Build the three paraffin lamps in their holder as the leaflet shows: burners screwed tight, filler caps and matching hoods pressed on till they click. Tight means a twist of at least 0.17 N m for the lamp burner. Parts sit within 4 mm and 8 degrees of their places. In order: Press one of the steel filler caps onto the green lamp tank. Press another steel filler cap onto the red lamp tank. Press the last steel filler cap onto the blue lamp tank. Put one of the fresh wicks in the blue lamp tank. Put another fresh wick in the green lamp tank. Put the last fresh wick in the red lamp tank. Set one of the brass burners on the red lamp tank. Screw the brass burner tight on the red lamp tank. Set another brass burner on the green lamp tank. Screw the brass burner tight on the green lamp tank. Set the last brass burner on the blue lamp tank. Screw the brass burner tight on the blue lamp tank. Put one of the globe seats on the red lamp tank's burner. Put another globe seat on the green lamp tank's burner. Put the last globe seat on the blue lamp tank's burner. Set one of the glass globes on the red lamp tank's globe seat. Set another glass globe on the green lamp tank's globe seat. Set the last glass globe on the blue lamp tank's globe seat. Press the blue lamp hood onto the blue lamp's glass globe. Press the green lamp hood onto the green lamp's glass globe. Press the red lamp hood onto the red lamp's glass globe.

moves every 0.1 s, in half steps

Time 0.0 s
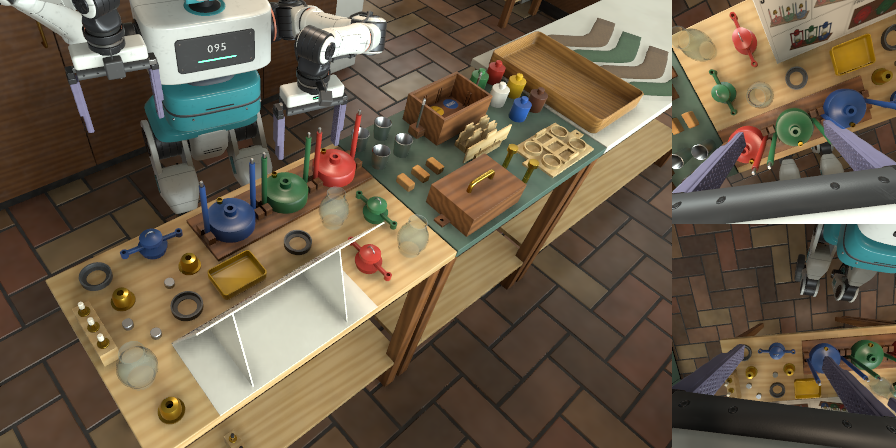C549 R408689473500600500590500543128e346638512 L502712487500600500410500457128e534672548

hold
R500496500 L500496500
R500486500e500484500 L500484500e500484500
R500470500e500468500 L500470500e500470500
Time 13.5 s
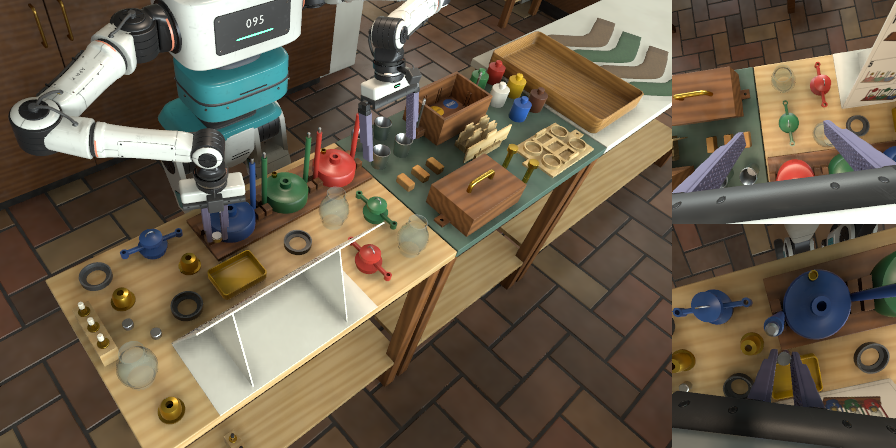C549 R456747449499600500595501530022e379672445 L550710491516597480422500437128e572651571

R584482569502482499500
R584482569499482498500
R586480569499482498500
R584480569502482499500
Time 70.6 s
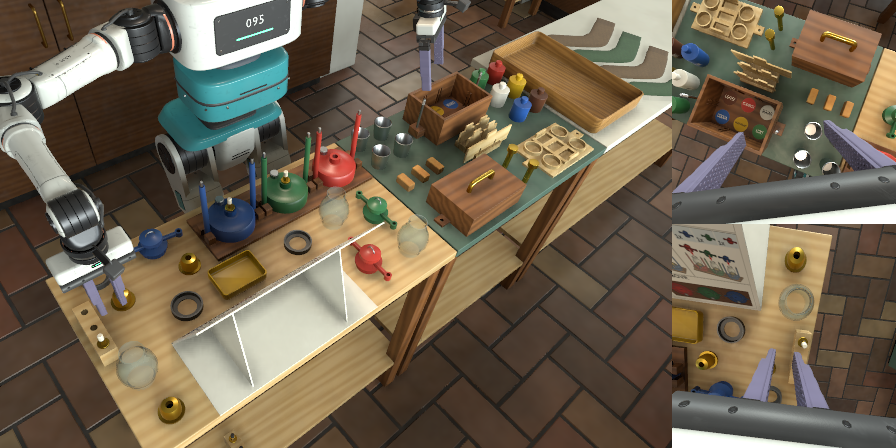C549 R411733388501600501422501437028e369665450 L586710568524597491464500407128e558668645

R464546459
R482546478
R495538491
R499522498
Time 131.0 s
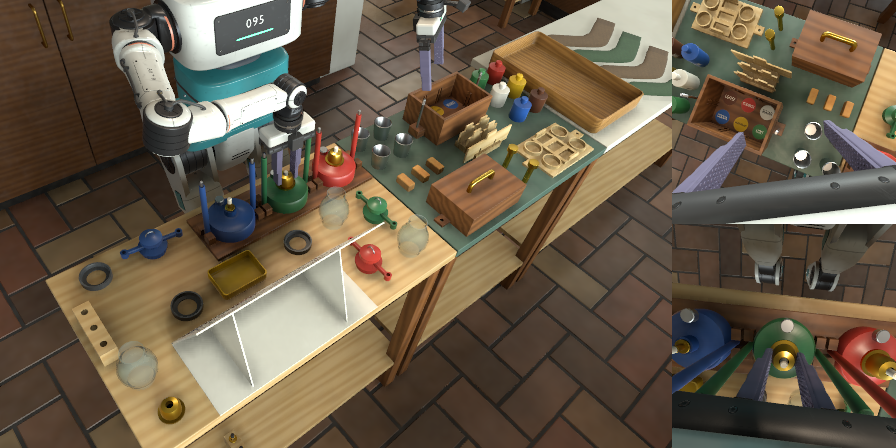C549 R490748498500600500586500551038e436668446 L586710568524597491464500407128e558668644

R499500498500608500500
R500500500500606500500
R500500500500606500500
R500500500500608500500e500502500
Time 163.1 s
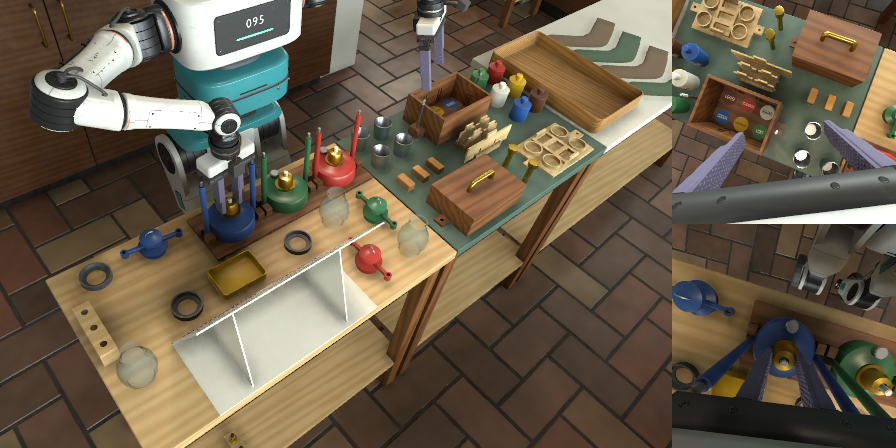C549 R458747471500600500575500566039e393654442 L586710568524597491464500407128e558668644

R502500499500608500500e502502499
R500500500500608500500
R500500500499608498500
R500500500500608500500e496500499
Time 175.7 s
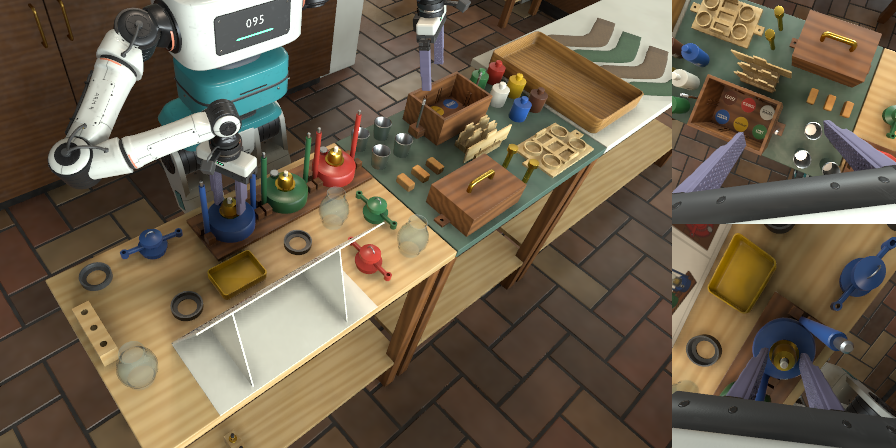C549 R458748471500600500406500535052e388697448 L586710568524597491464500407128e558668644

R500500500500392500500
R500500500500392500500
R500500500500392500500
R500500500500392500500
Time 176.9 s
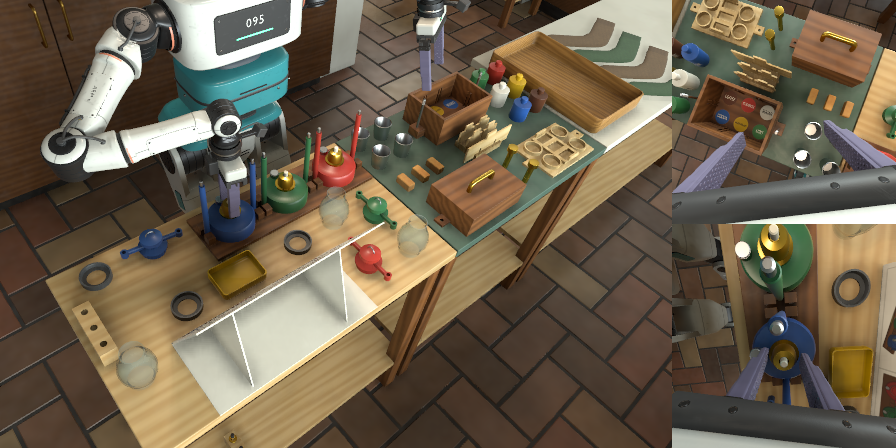C549 R458748471500600500553500415052e388689446 L586710568524597491464500407128e558668645

R500500500500392500500
R500500500500392500500
R500500500500392500500
R500500500500392500500
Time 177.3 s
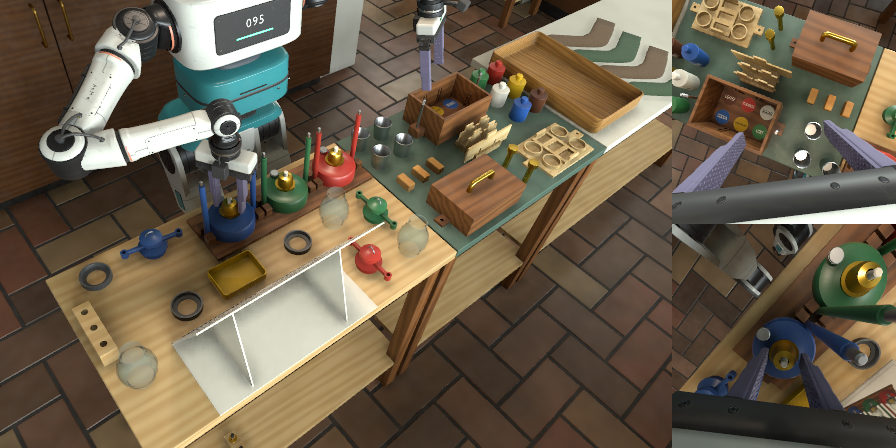C549 R458748471500600499598500483052e388687445 L586710568524597491464500407128e558668645

R500500500500392500500
R500500500501392502500
R500500500501392502500
R500500500500392500500
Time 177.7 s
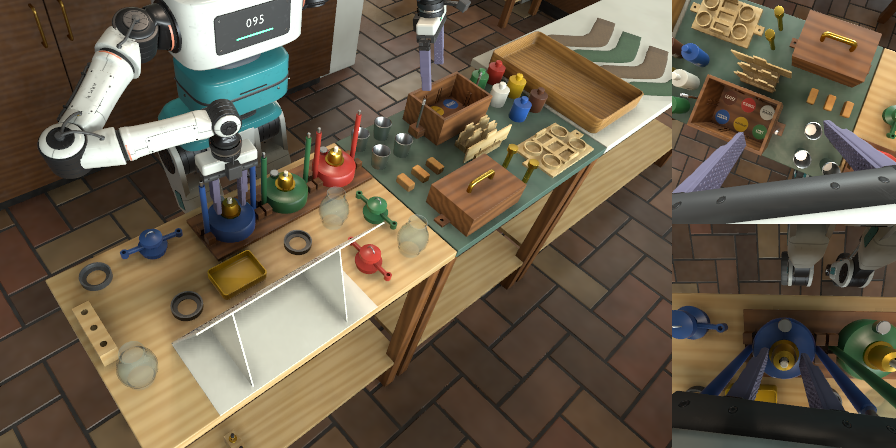C549 R458748471500600500579500561052e388685445 L586710568524597491464500407128e558668645

R500500500500394500500
R500500500500394500500e501484496
R500500500500392500500
R500498500500394500482
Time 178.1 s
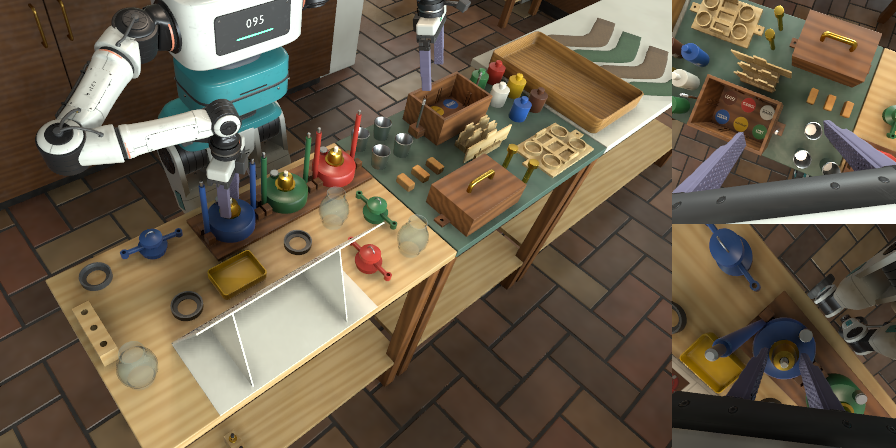C549 R458748471500600500509500600052e388682444 L586710568524597491464500407128e558668644

R500500500500430500500
R499500498500474500500
hold
R500500500500504500500
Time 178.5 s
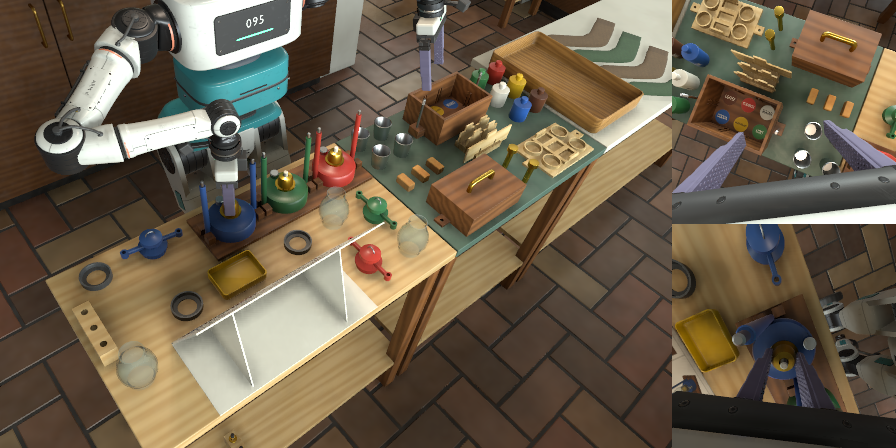C549 R458748471500600500488500599038e388682444 L586710568524597491464500407128e558668644

R500500500500538500500
R500500500500580500495
R500500500500602500500
R500500500500608500500
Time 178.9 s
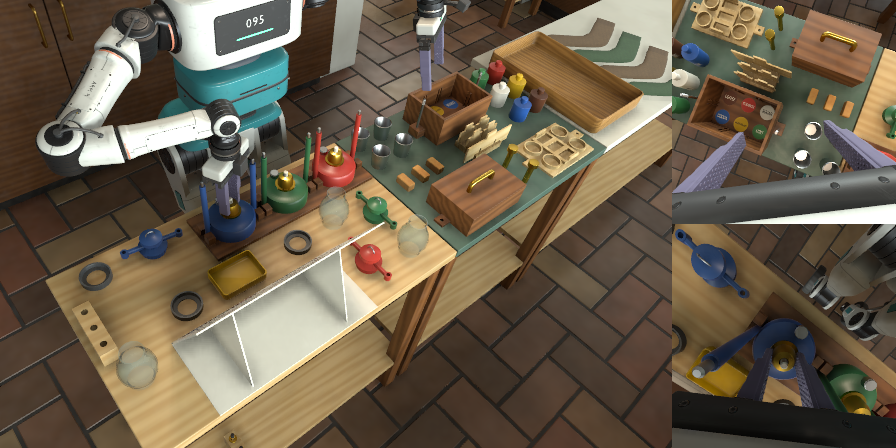C549 R458748471500600500547500588038e388683444 L586710568524597491464500407128e558668644

R499500498500608500500
R499500498500608500500
R499500498500608500500
R502500499500608500500
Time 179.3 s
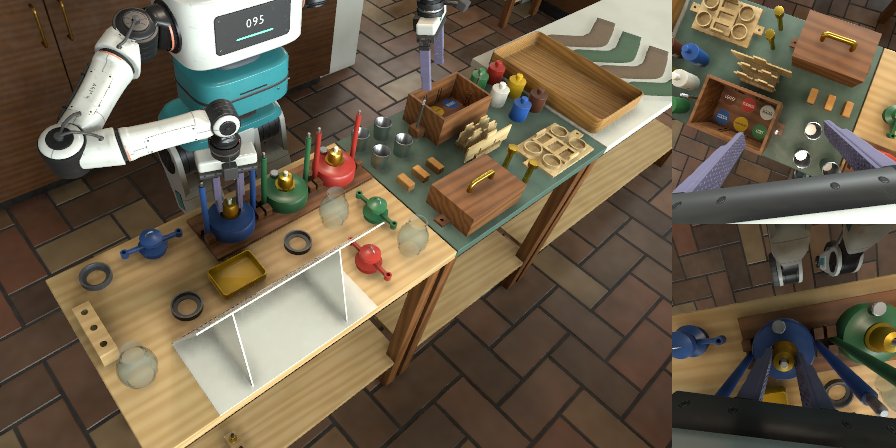C549 R458748471500600500597500525038e387686445 L586710568524597491464500407128e558668644

R502500499500608500500e504502501
R500500500500606500500
R500500500500606500500
R500500500500608500500
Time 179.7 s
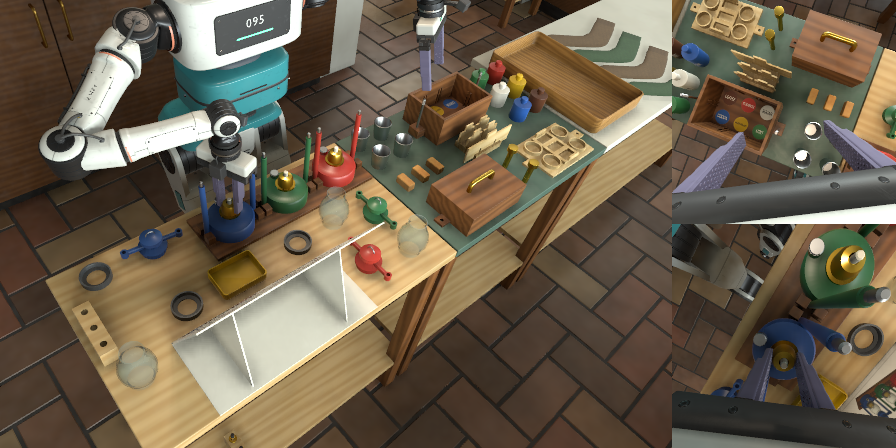C549 R458748471500600500584500446038e388687445 L586710568524597491464500407128e558668644

R500500500500608500500
R500500500500608500500
R500500500500608500500
R500500500500608500500
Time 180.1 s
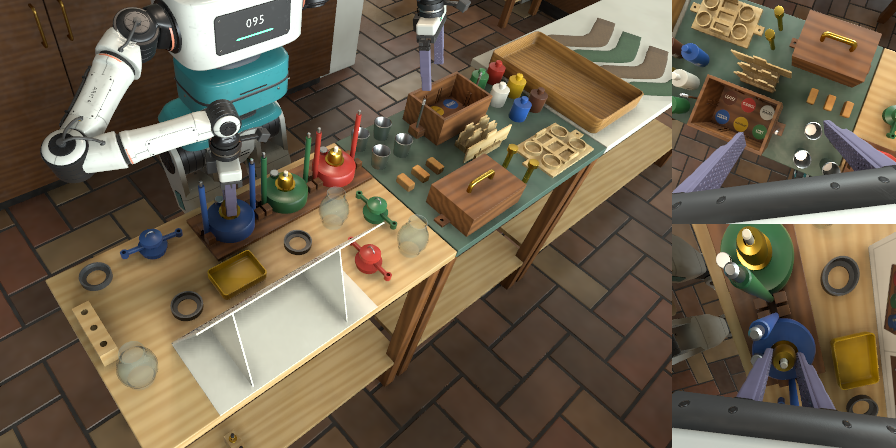C549 R458748471500600500517500401038e388690446 L586710568524597491464500407128e558668644

R500500500500608500500
R500500500500608500500
R499500503500606500500e501506502
R499500503500606500500
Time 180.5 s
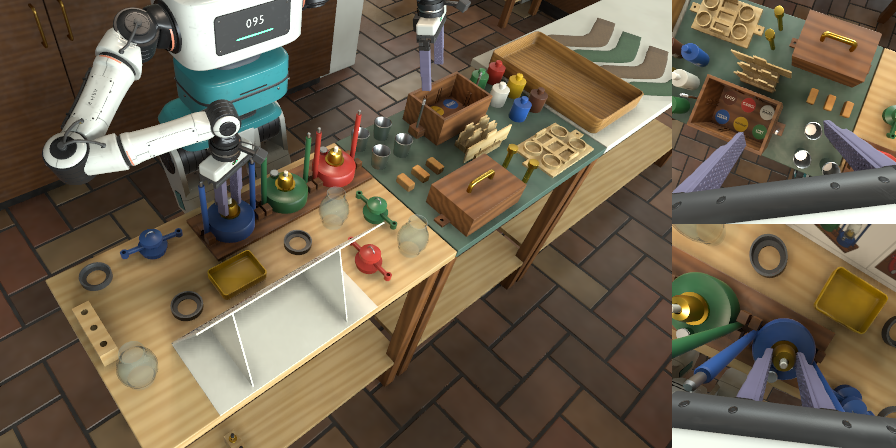C549 R458748471500600500439500421038e388692447 L586710568524597491464500407128e558668644

R501500502500608500500
R500500500500608500500
R501500502500608500500
R501500502500608500500
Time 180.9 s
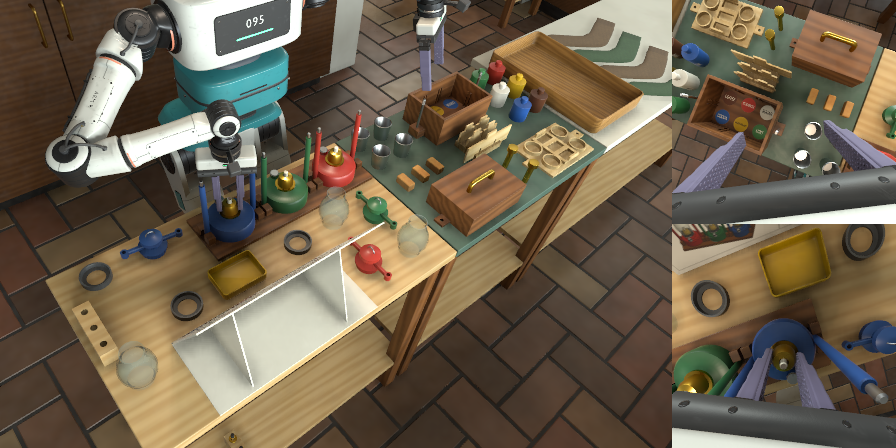C549 R458748471500600500400500491038e388695448 L586710568524597491464500407128e558668644

R500500500500608500500
R500500500500608500500
R500500500500608500500e501508504
R500500500500604500500
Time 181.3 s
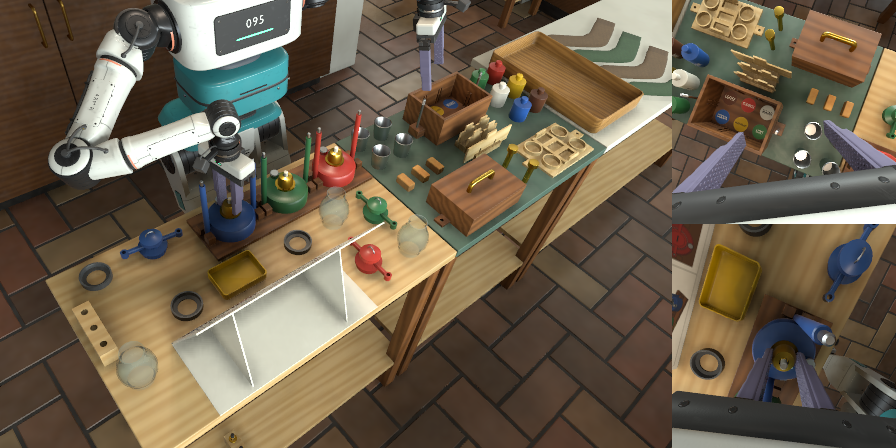C549 R458748471500600500426500567038e388698449 L586710568524597491464500407128e558668644

R500500500500570500500
R500500500500528500500
hold
hold
R502500499500498500515
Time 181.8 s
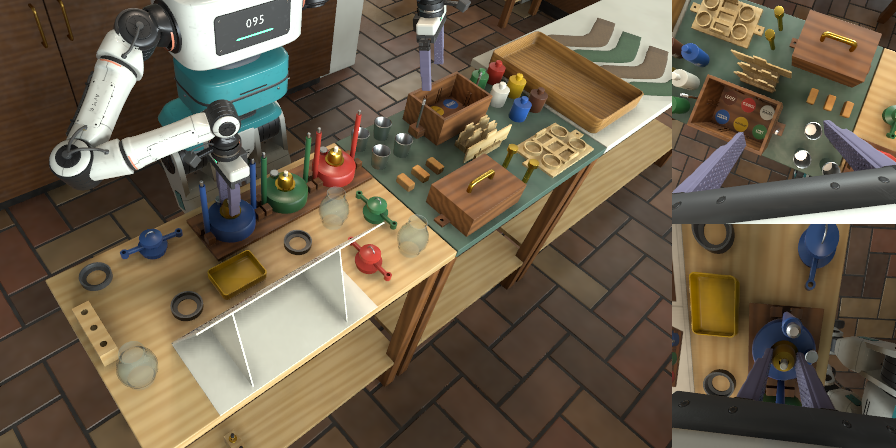C549 R458748471500600500443500582038e388699449 L586710568524597491464500407128e558668644

R502500499500498500514
hold
R500500500
R500500500500484500500
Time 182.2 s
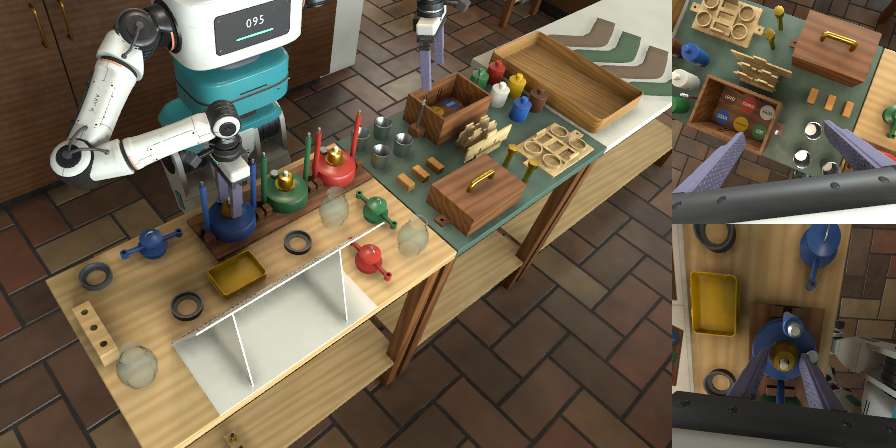C549 R458748471500600500442500581052e388699449 L586710568524597491464500407128e558668644

R500500500500444500500
R500500500500410500500
R498500501500398500500
R498500501500396500500
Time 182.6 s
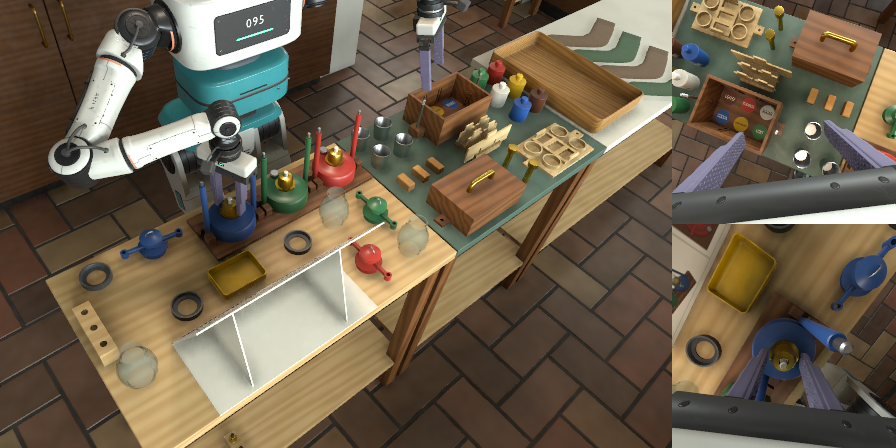C549 R458748471500600500407500536052e388697448 L586710568524597491464500407128e558668644

R500500500500394500500
R500500500500396500500
R500500500500396500500
R500500500500396500500
